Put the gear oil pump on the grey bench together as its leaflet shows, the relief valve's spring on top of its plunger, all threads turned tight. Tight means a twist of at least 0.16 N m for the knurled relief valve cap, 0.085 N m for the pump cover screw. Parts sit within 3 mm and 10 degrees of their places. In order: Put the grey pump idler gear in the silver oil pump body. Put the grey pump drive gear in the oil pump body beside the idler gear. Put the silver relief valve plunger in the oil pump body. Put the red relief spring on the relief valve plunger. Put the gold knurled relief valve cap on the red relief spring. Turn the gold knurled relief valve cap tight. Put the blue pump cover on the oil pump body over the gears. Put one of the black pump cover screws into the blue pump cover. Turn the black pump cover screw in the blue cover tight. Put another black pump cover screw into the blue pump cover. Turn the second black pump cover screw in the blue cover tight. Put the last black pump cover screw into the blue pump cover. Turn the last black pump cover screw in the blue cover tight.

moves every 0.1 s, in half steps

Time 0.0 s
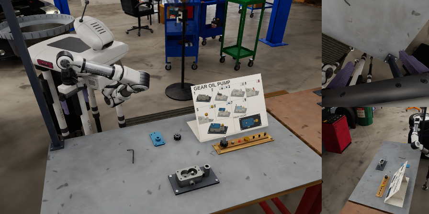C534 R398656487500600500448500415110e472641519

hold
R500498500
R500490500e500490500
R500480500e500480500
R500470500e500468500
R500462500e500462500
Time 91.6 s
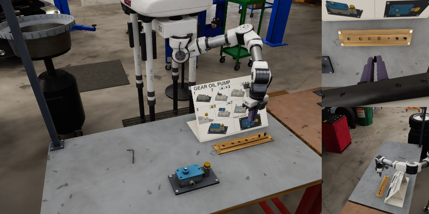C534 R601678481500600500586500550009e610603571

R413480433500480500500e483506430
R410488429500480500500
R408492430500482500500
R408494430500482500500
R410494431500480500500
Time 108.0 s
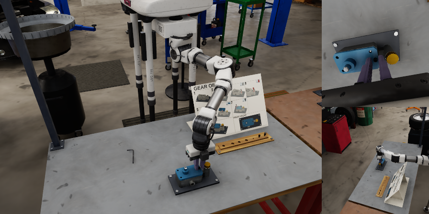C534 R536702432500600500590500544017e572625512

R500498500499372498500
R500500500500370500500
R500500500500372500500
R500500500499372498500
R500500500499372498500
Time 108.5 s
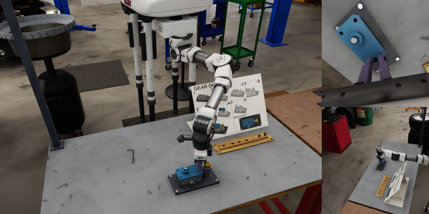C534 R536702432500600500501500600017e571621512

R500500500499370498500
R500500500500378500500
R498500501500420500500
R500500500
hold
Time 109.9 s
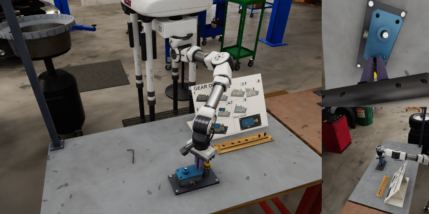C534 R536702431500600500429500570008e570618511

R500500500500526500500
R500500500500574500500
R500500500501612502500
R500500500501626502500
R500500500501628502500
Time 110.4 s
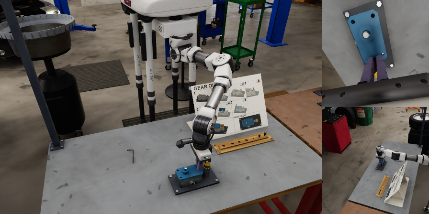C534 R536702432500600500485500599008e571621512

R500500500500628500500
R500500500501628502500
R500500500501628502500
R500500500501630502500
R500500500499630502500
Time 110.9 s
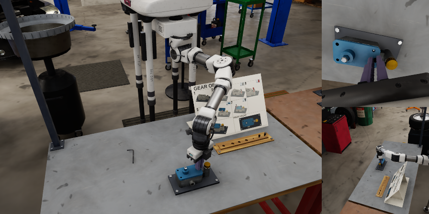C534 R536702432500600501582500558008e572624512

R499500498501628502500
R499500498501628502500
R499500498501628502500
R499502498499628502500
R499502498501628502500
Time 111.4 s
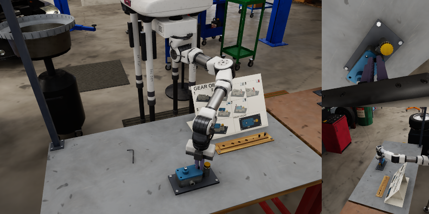C534 R536702432500600500588500453008e573627512

R499502498501630502500
R499502498501630502500
R499502498501628502500
R499502498501628502500
R498502501501628502500
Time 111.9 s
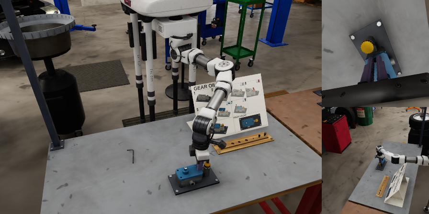C534 R536702432500600500498500400008e573629512

R498502501501630502500
R498502501501630502500
R498502501501628502500
R500502500501628502500
R500502500501628502500
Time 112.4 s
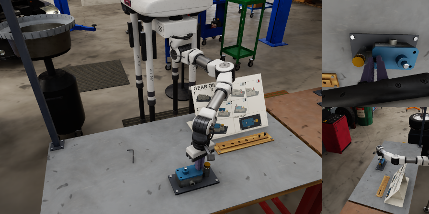C534 R536702432500600500409500458008e574631513

R500502500501628502500
R500502500501602502500
R500502500500556500500
hold
hold
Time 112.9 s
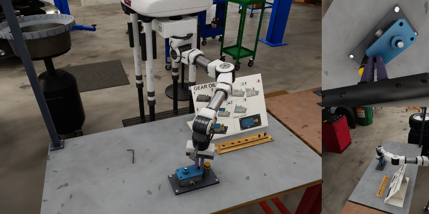C534 R536702432500600500403500525008e574632513

hold
R500502500500500500510
R500502500500500500509
hold
hold
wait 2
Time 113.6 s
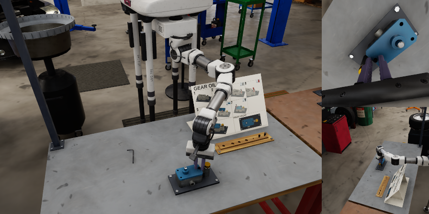C534 R536703432500600500403500525017e574632513

R500498500500474500500
R500498500500426500500
R500500500500388500500
R500500500499374498500
R500500500499372498500
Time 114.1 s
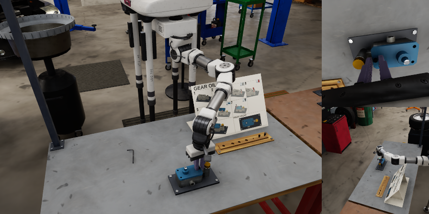C534 R536702432500600500412500452017e574631513

R500500500500370500500
R500500500500370500500
R500500500500372500500
R500500500499372498500
R500500500499372498500
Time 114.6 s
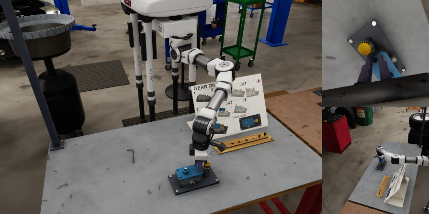C534 R536702432500600500504500400017e574630513

R500498500500370500500
R500500500500370500500
R500500500499372498500
R500500500499372498500
R500500500499372498500
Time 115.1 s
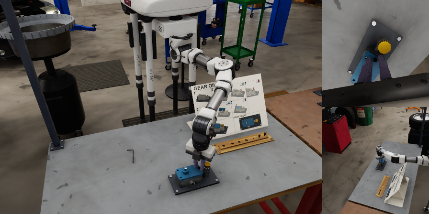C534 R536702432500600500586500449017e573628512

R500500500500370500500
R498500501499372498500
R500500500499372498500
R500500500499372498500
R500500500499370498500
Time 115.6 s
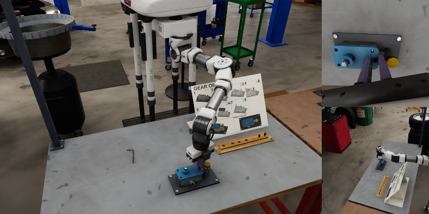C534 R536702432500600500578500563017e572625512

R500500500499370498500e494480500
R500500500499372498500
R502500499499372498500
R500498500499372498500
R500500500498370501500
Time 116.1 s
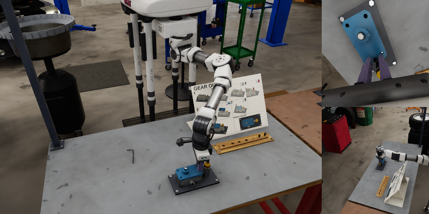C534 R536702432500600500478500598017e571621512

R500500500500372500500
R500500500500398500500
R498500501499444498500
hold
R500500500
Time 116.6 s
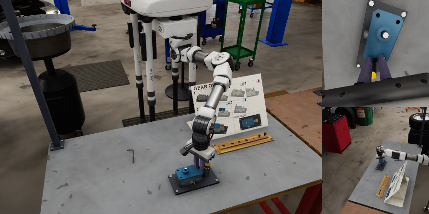C534 R536702432500600500428500570017e570619512

hold
R500500500500502500483
hold
hold
hold
hold
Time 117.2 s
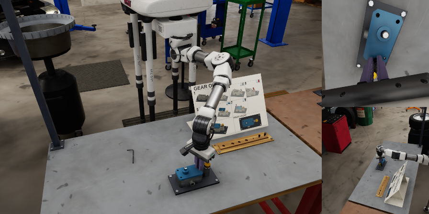C534 R536702432500600500429500570009e570619512

hold
R500500500500508500500
R500500500501548502500
R500500500501594502500
R500500500501622502500
R500500500500628500500
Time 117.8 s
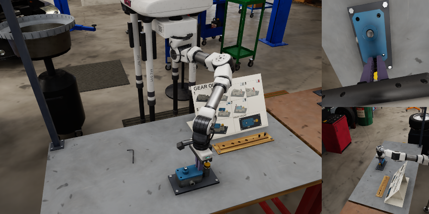C534 R536702432500600500474500596009e571621512

R500500500500630500500
R500500500501630502500
R500500500501628502500
R500500500501628502500
R500500500501628502500
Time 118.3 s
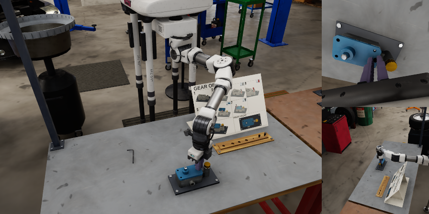C534 R536702432500600500575500567009e572624512

R500500500501630502500
R500500500501630502500
R499500498501630502500
R499500498501628502500
R499500498501628502500
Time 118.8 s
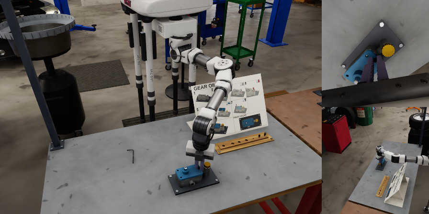C534 R536702432500600501593500462009e573627512

R499500498499628502500
R500500500499630502500
R500500500501630502500
R500500500501630502500
R500500500501628502500
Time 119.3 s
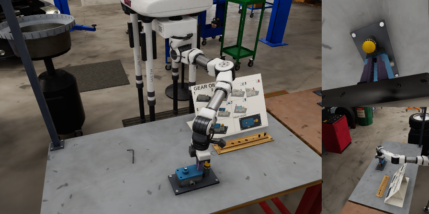C534 R536702432500600500507500400009e574629513

R500500500501628502500
R500500500500628500500
R500500500500630500500
R500500500501630502500
R500500500501630502500
